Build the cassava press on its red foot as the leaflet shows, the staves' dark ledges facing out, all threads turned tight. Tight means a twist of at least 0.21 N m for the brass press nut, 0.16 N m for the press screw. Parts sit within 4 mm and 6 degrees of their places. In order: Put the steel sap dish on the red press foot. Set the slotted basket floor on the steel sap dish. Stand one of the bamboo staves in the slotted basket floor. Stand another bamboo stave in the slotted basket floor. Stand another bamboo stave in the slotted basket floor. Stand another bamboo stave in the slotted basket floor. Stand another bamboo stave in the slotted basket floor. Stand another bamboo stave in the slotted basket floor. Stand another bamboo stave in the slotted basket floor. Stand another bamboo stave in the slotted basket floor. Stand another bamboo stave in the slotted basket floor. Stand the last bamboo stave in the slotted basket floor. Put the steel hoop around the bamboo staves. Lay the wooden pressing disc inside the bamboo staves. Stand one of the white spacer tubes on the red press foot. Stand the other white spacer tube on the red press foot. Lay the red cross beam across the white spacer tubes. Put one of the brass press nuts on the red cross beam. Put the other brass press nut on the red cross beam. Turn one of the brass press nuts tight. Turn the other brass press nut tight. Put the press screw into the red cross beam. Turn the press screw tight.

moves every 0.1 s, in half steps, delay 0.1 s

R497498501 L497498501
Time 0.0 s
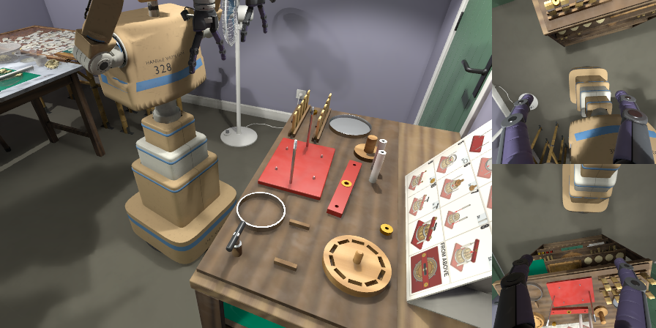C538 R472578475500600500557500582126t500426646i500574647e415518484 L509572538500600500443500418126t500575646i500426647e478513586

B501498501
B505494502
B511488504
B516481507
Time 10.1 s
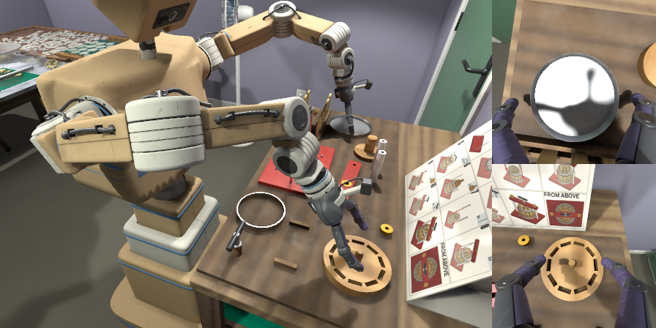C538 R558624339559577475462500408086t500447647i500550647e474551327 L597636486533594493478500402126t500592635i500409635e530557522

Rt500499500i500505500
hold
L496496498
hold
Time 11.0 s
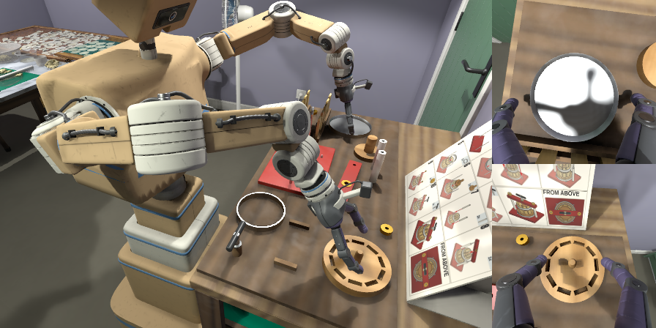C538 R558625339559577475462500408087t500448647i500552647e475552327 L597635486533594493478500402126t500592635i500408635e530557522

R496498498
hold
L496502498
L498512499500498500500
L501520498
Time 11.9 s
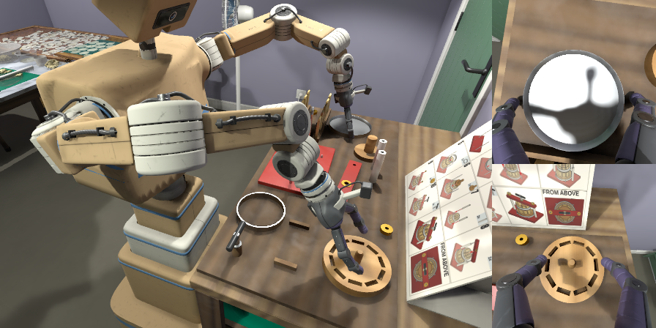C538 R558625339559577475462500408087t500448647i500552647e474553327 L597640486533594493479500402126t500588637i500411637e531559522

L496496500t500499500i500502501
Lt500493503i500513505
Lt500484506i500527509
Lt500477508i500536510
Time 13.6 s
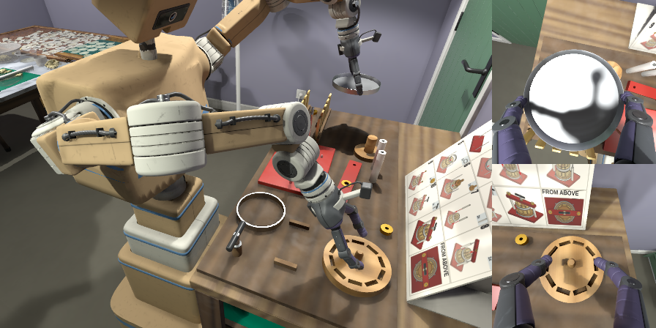C538 R558625339559577475462500408066t500457646i500539647e474553327 L588595476534594494485500401126t500580642i500419642e521533512

Rt500506500i500495500 L406496403500496500500e481468456
Rt500505500i500495500 L404498402499496502500e485472448
Rt500505500i500495500 L406498403499496502500e485474437
Rt500505500i500495500 L406498403499496502500e481474430
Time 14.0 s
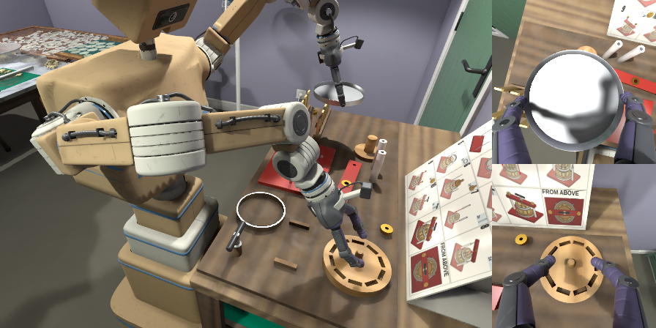C538 R558625339559577475462500408055t500463646i500534647e474553327 L569594456535594497488501401126t500580642i500419642e516526504

Rt500505500i500494500 L406500403499496502500e472472421
Rt500506500 L407508405e473480418
Rt500506500i500494500 L418530416499496502500e487500421
Rt500506500 L444572442499496502500e516524435
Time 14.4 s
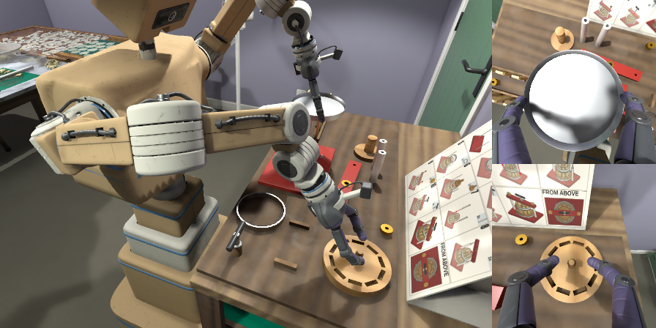C538 R558625339559577475462500408043t500469646i500528647e475552327 L549595435535594498492501400126t500580642i500419642e510520488

Rt500505499i500493498 L473608472499496502500e540544450
Rt500502500i500499500 L489622491e549556460
Rt500501500 L494612500497498501500
L497582503
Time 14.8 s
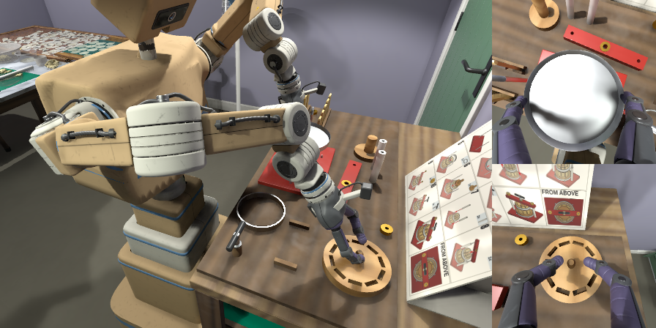C538 R558625339559577475462500408031t500475646i500522646e475553327 L541617426534594500495501400126t500580642i500419642e516528476

L497548501
L497518501500500500500
hold
L497498501
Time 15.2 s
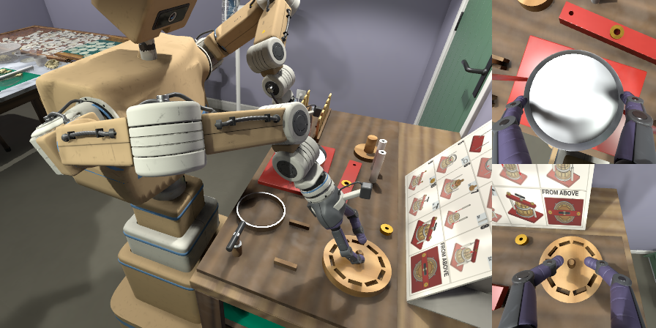C538 R558625339559577475462500408032t500476646i500524647e474553327 L541630426534594499496501400126t500580642i500419642e521535472

hold
hold
hold
R497496503 L498496504
R498496504
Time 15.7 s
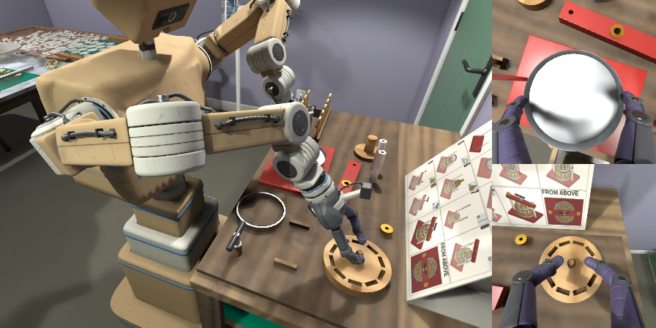C538 R558625339559577475462500408032t500476646i500524647e474553327 L541630426534594499496501400126t500580642i500419642e521535472

L498496504
hold
R497498503
hold
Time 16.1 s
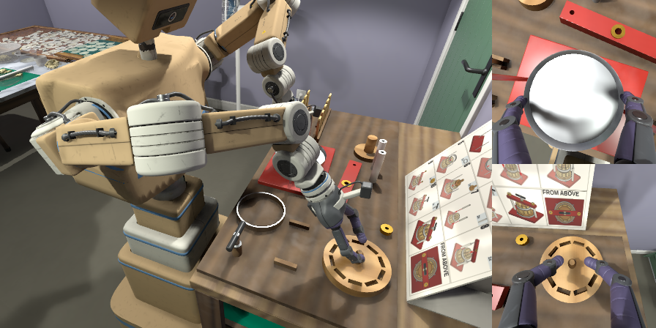C538 R558625339559577475462500408032t500476646i500524647e475553327 L541630427534594499496501400126t500580642i500419642e521535472

L498496499
L501496498498500499500
L500498500
L497502501
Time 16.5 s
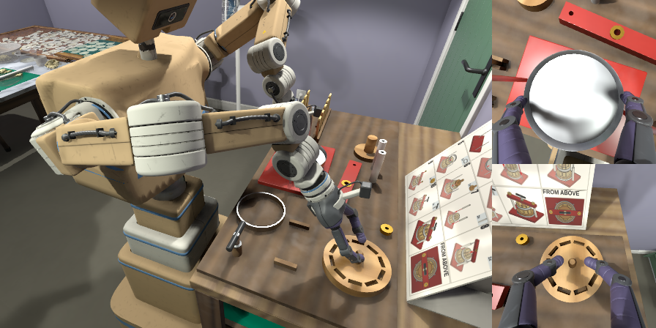C538 R558625339559577475462500408032t500476646i500524647e475553327 L542630426534594499496500400126t500580642i500419642e521535472

L497506501
L497506501
L497506501
L497506501
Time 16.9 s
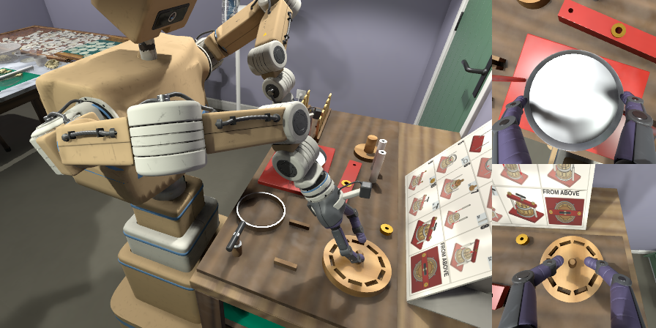C538 R558625339559577475462500408032t500476646i500524647e475553327 L542632426534594498496500400126t500580642i500419642e522536472

L499506502
L499506502
L497506501
L497504501
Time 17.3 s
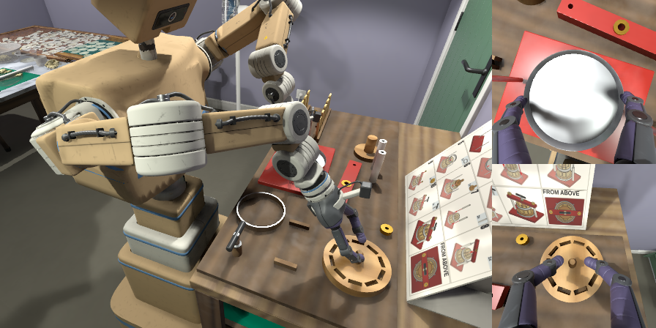C538 R558625339559577475462500408032t500476646i500524647e475553327 L542634426534594498496500400126t500580642i500419642e523537471

L497506503
L497506501
L497502501
hold
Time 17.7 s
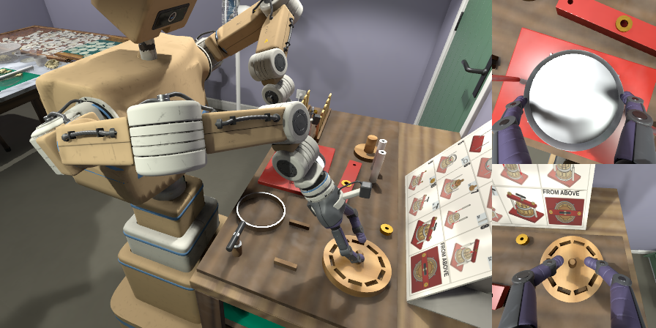C538 R558625339559577475462500408032t500476646i500524647e475553327 L542636426534594498496500400126t500581642i500419642e523539471

L499498502
hold
L499500502t500479507i500531509
Lt500491503i500513505
Lt500501500i500499500
Lt500503498i500497498
Lt500504497i500496497
L497498501t500507494i500494495
Lt500507495i500494495
